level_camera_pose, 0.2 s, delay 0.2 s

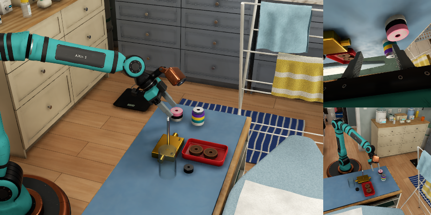R 25 845 1342, 63 76 -13, 19 1 98, 66. Camera 937, -1 53 85, 100 1 0
R506711586563576487519501598066

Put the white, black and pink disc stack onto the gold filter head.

R503715598564577503496500600066
